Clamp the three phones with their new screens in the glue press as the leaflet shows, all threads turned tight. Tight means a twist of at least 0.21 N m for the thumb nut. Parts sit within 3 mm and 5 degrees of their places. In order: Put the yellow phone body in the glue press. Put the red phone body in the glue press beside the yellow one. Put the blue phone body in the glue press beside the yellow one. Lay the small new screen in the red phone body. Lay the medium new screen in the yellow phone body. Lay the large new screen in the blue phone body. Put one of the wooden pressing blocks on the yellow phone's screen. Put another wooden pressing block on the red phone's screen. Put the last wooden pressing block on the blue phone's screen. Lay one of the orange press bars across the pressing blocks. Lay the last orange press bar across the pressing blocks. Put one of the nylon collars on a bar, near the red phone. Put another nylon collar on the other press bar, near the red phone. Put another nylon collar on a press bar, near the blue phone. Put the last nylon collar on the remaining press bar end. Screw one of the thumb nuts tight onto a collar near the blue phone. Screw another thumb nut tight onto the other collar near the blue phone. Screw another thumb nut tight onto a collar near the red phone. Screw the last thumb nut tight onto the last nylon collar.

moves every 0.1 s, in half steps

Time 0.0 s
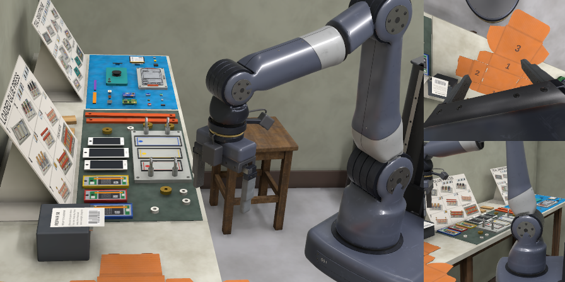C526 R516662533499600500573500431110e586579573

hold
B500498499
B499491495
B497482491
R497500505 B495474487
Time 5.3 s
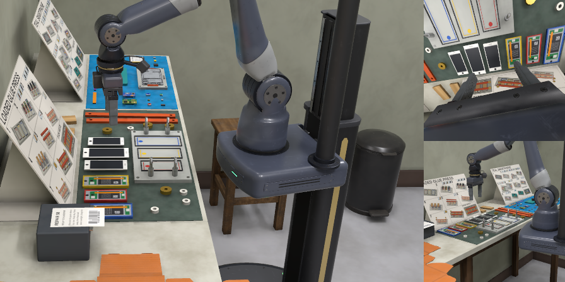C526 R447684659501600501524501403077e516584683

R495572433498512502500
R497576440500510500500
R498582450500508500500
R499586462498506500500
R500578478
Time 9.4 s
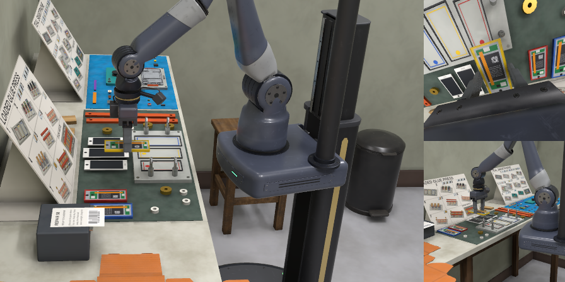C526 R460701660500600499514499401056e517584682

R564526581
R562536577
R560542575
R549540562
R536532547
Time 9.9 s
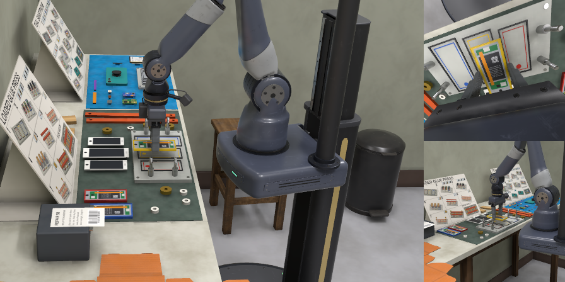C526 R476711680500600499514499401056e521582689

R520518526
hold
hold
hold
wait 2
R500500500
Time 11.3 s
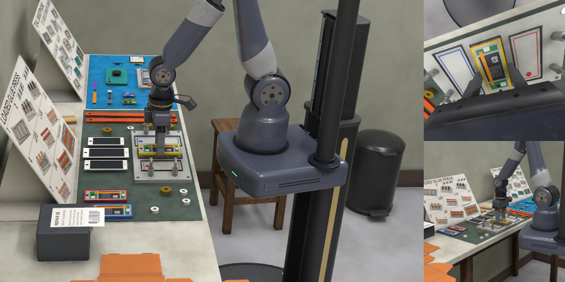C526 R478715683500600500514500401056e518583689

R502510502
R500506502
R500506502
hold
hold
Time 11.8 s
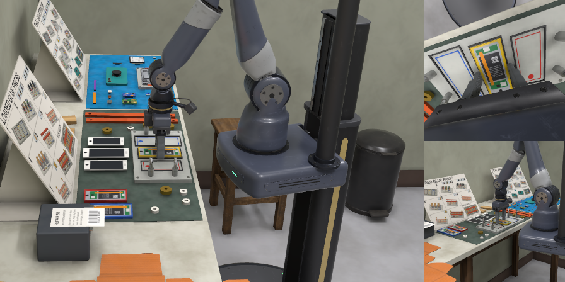C526 R478717683500600500514500401056e516584689

R502502500500500500510
R500502500500500500508
R500500500
hold
R502498500
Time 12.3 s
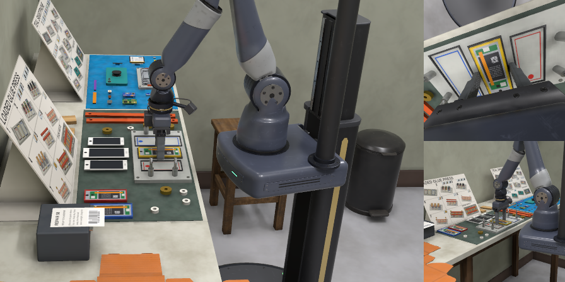C526 R478717683500600500514500401064e515584689

R502486500
R498472498
R489456483
R481444464500500500494
R469444441
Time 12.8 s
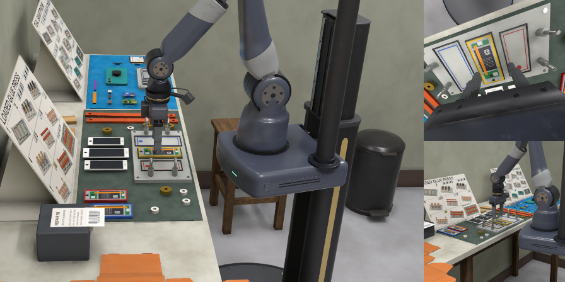C526 R475707677500600500514500401057e523581689

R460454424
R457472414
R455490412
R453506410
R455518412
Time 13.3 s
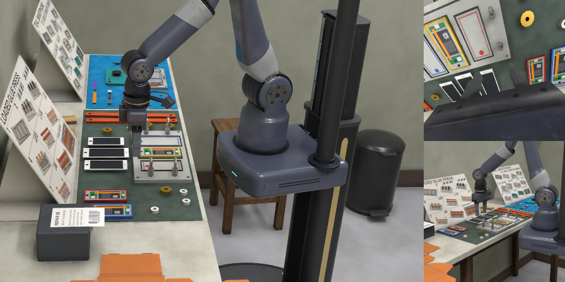C526 R463703653500600500514500401058e518584680

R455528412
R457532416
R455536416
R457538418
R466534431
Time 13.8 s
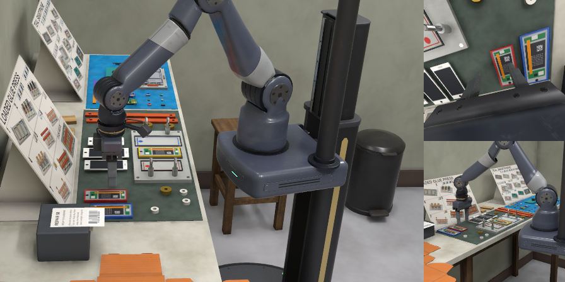C526 R451712629500600500514500401058e503596665

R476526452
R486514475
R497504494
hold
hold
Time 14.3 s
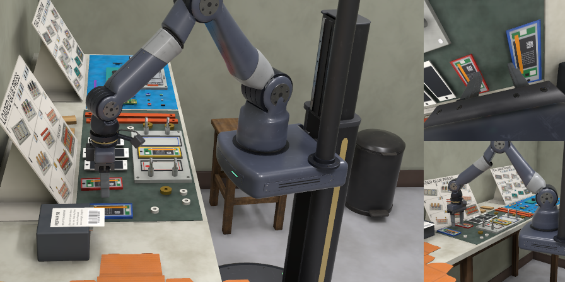C526 R448715624500600500514500401058e500600660

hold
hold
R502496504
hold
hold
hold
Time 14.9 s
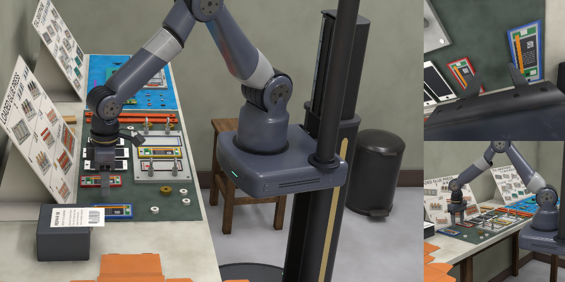C526 R448715624500600500514500401058e500600660

R502484502
R502472504
R497474518
R489486535500498500506
R483498559
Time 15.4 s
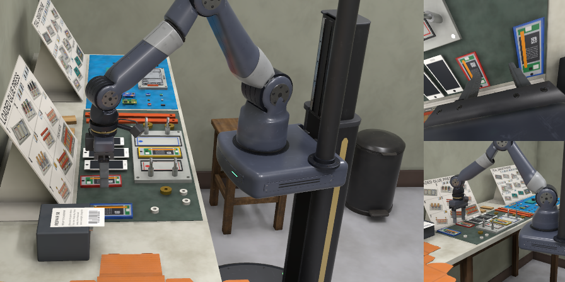C526 R447710630500600500515500401064e501597663

R480512573500498500500
R482520567500498500500
R488522547500498500500
R494516526
hold
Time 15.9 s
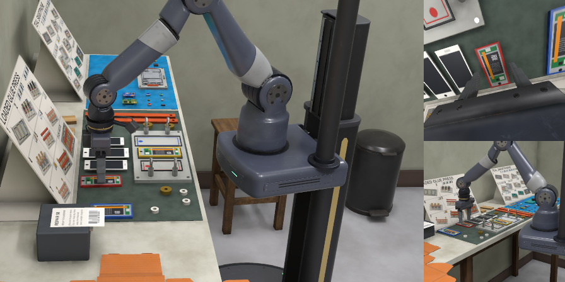C526 R443715642500600500516500401064e497598669

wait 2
R500498502
R500500502
R500508502
R500518502500498500500
R502520502
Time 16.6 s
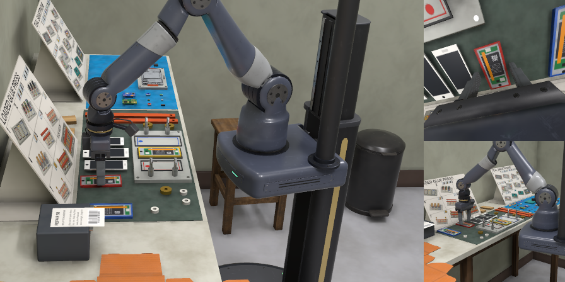C526 R443718643500600500517500401064e496599669

R502518500
R502510500
R500504502
hold
hold
R502498500500500500478
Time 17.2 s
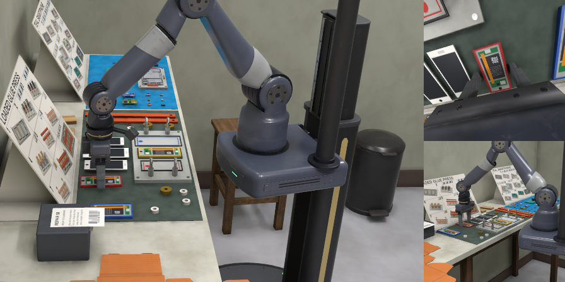C526 R443720643500600500517500401064e495600668

hold
hold
hold
hold
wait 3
R502484502
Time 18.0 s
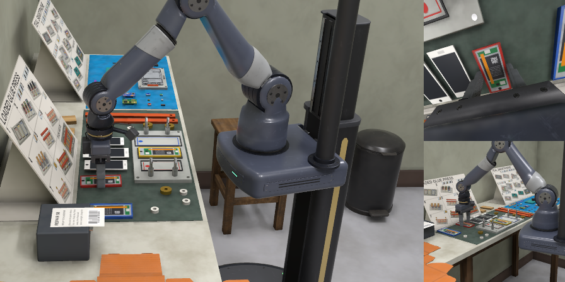C526 R443720642500600500517500401051e495600668

R502468502
R509458507
R521452514
R534446521500502500500
R548442528
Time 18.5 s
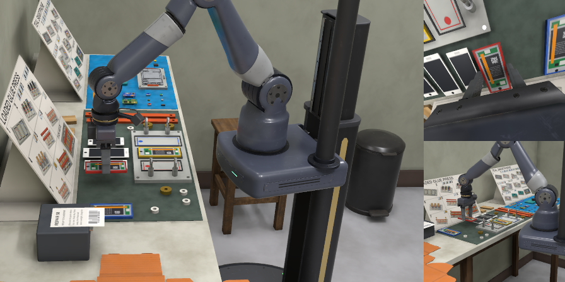C526 R447709645500600500517500401051e503593672

R559448535
R565458539
R569468542500502500500
R571480544
R571492542500502498500
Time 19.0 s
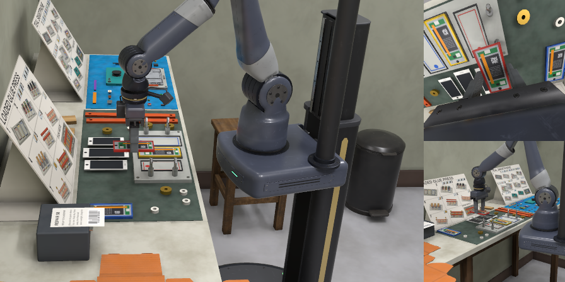C526 R465699655499600500515500401051e521582681

R565504539
R554516532
R544524528500502500500
R532532521
R525540514
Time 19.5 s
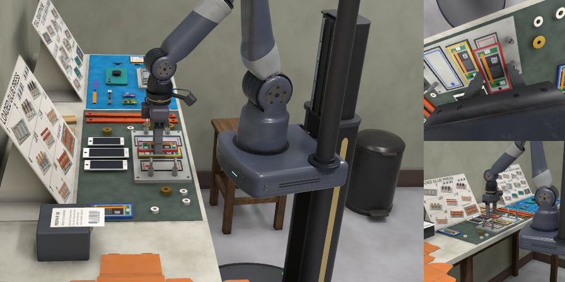C526 R478704664500600500514500401051e527580685

R515548509
R507546507
R504528502
R502508500
hold
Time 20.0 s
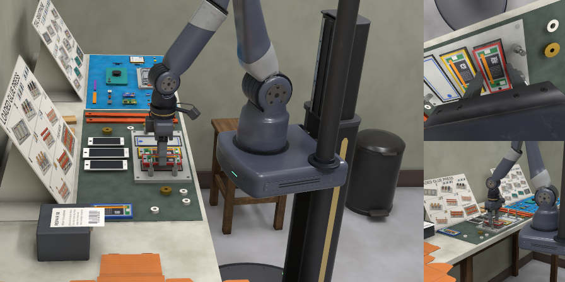C526 R481713665500600500514500401051e520582682

hold
hold
hold
R500500500
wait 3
R500508500
R500516500
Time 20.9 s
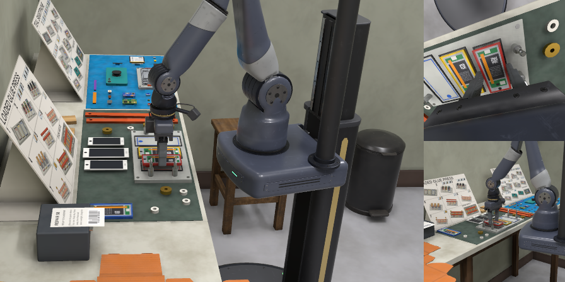C526 R480714665500600500514500401051e520583682

R500516500
R500510500
R502508500
R500506502
hold
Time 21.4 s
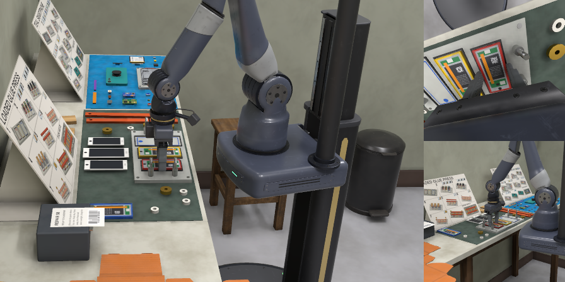C526 R480717665500600500514500401051e517584680

hold
R500502500500500500510
R500502500500500500509
hold
hold
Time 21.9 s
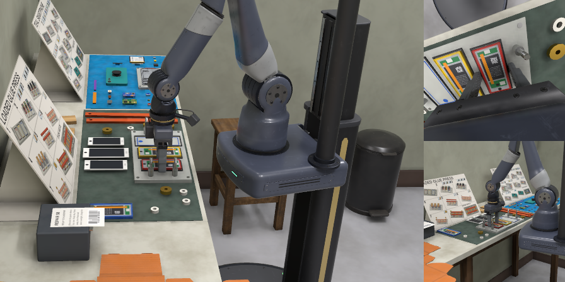C526 R480718664500600500514500401060e516584680

R502496500
R502486502
R500470500
R496450496
R493438489500500500512
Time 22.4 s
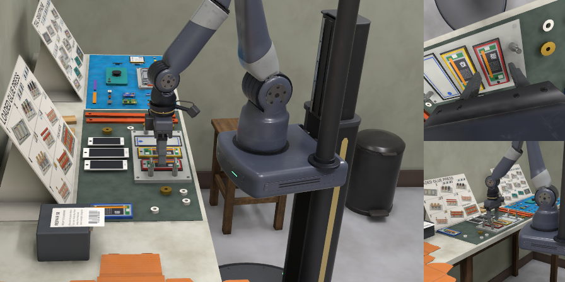C526 R480709664500600500514500401060e522582682

R488440475
R479450460
R467468439
R460488424
R457504416
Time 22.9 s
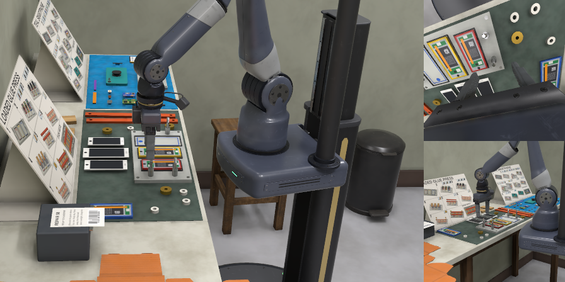C526 R472700648500600500514500401072e524582680

R455514414
R455522412
R455526412
R457528416
R457530416
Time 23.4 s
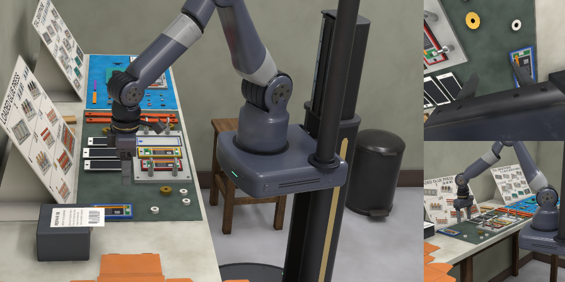C526 R460707624501600500514500401072e511591664

R457532418
R460534421
R469530439
R477526458
R490514481
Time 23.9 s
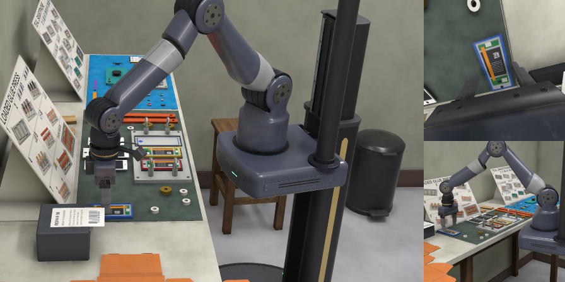C526 R451715607501600500514500401072e501605651

R498502496
hold
hold
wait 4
R502498504
hold
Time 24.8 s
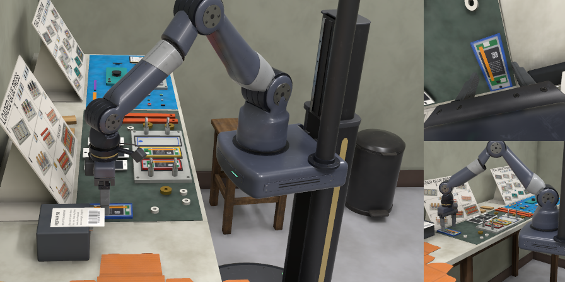C526 R451715606500600500514500401072e501605651

R502498502
hold
R502504502
R502512500
R502518500
R502518502
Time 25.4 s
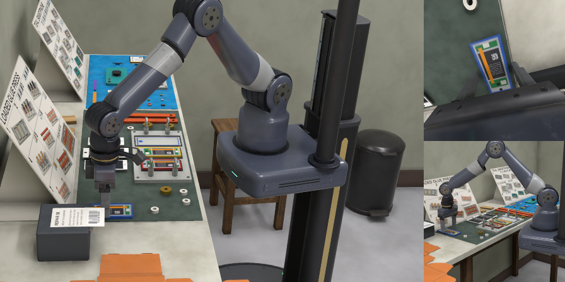C526 R451718606500600500514500401072e500606650

R502514502
hold
R502502502
R500500502500500500478
hold
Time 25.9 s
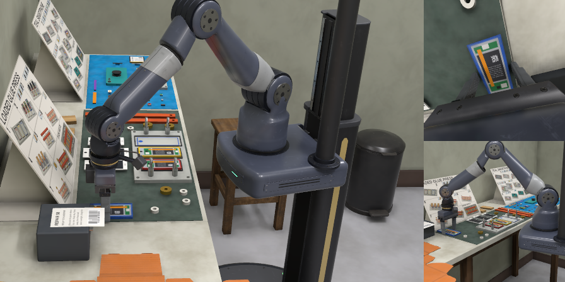C526 R451720606500600500514500401067e499607649

hold
hold
hold
hold
R502482502
R502466506
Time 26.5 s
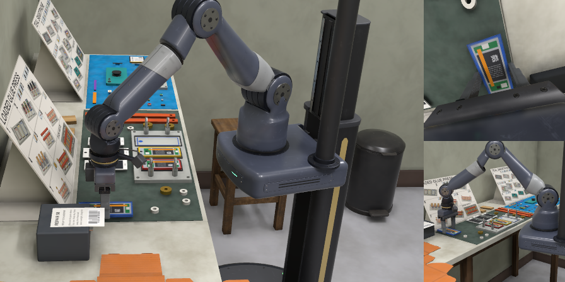C526 R451718606500600500514500401060e500607650

R506454525
R512448545
R519446568
R521448582
R525456592
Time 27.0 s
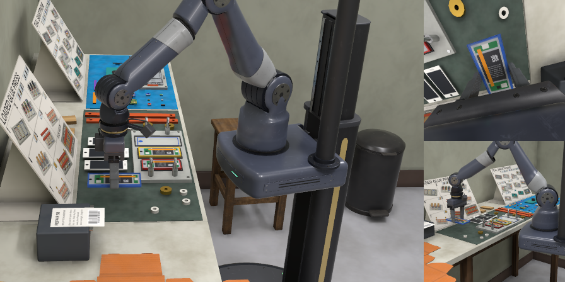C526 R455705622500600500514500401060e507595661

R524466596
R524476596
R526482598
R526490600
R526496600
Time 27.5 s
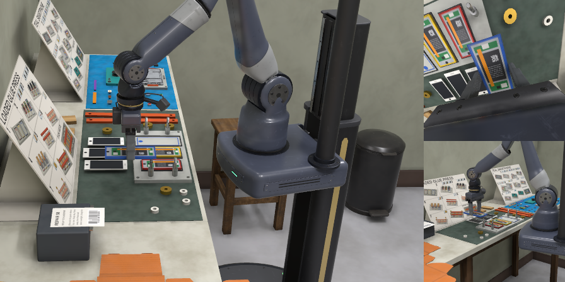C526 R462700649500600500514500401060e516585676

R526504600
R526508600
R526514600
R526518598
R526522596
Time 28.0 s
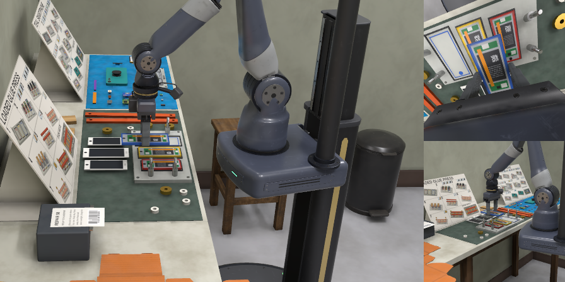C526 R469704677500600500514500401060e522581688

R524524594
R524528596
R523530592
R520530576
R514526555500500500500
